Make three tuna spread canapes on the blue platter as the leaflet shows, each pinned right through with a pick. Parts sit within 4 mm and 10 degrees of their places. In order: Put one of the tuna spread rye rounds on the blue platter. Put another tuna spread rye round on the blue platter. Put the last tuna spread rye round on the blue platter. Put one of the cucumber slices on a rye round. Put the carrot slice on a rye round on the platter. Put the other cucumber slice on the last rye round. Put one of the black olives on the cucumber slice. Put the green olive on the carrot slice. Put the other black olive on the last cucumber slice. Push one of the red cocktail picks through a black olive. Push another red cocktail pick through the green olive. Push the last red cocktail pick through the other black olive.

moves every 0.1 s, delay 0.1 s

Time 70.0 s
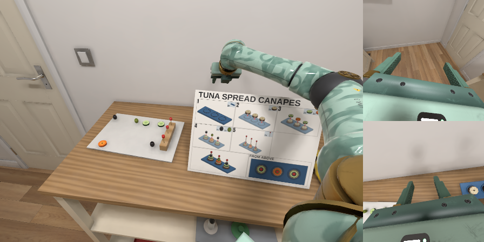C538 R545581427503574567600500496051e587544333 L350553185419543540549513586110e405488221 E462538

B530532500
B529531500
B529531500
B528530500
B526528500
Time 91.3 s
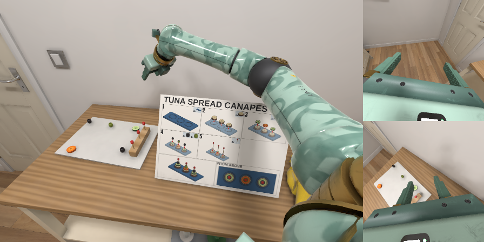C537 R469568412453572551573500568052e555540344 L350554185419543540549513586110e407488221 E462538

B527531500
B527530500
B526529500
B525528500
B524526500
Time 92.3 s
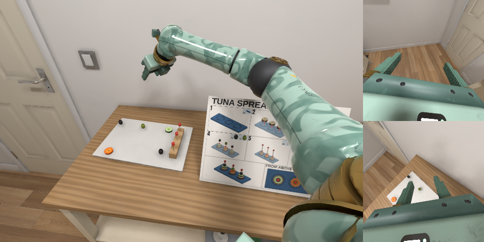C537 R469568412453572551573500568052e554540344 L350554185419542540549513586110e406488221 E462538

B514516500
B512513500
B510511500
B508509500
B506507500
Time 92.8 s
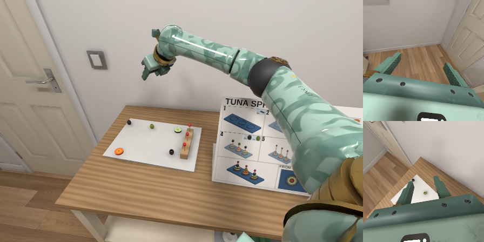C538 R469568412453572551573500568052e554540344 L350554185419543540549513586110e405488221 E462538

B503504500
hold
hold
hold
hold
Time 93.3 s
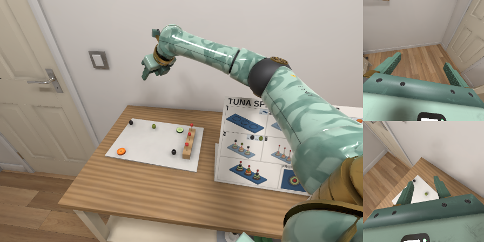C538 R469568412453572551573500568052e553540344 L350553185419542540549513586110e404488221 E462538

hold
hold
hold
R497500495
R493501489
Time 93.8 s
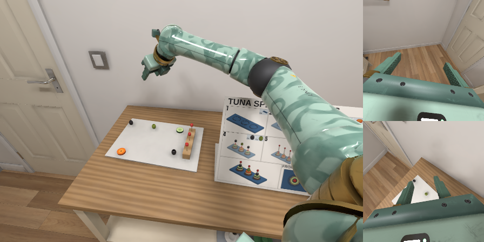C538 R468568412453572551573500568052e553540344 L350554185419542540549513586110e404488221 E462538

R489503483500499500500
R487506478500498500500
R483512473500498500500
R479518469500498500500
R478524467499497500500
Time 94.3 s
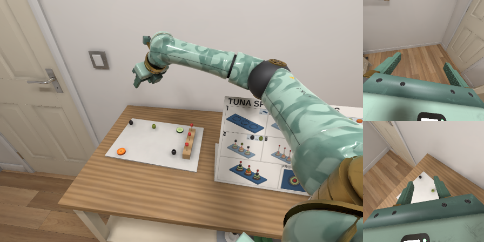C538 R461572401452572550572500570052e553541344 L350554185419542540549513586110e404488221 E462538

R479528467499496499500
R480531469500496499500
R481533471500496500500
R482535472499495500500
R484537473499495499500
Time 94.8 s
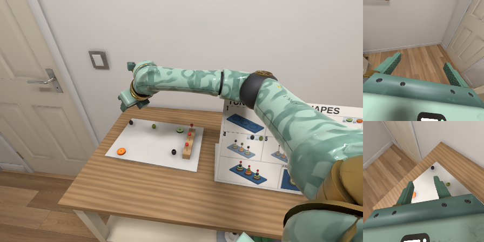C538 R450589384449573546567500574052e549548344 L350554185419543540549513586110e404488221 E462538

R485538475500496500500e489515498
R485538477500496500500
R487538479499497500500
R489537482499497500500
R491531485
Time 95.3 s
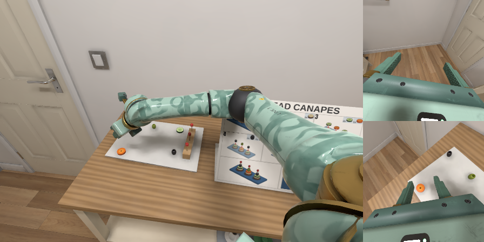C538 R442610371447574541562500579052e543557342 L350554185419543540549513586110e404488221 E462538

R494525489500499500500
R496518493500499500500
R498512495
hold
R500501499
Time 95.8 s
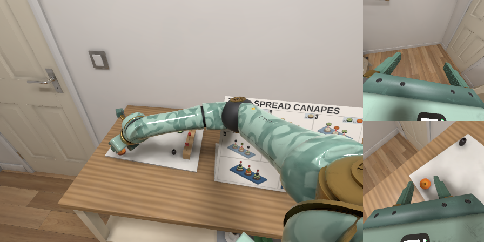C538 R439620367446574540560500580052e539564340 L350554185419543540549513586110e404488221 E462538

hold
hold
R497504503
R494510505
R494514504
R496515502
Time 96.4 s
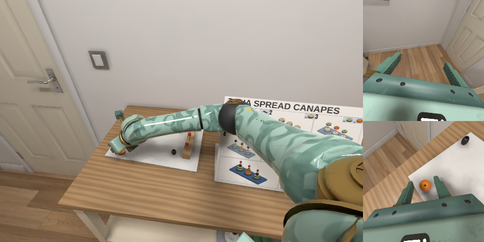C538 R437624368446574540560501580052e537565339 L350554185419542540549513586110e404488221 E462538

R499513501
R501510499
R501506500
R500502500
hold
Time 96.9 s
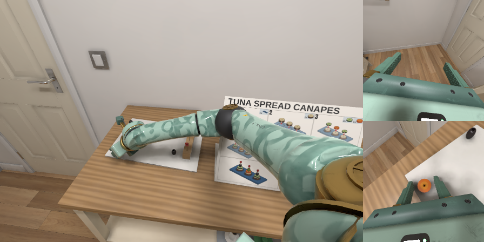C538 R437630369446574540560500580052e535569338 L350554185419542540549513586110e404488221 E462538

R500500500501500500477
hold
hold
R501499499
R501498499
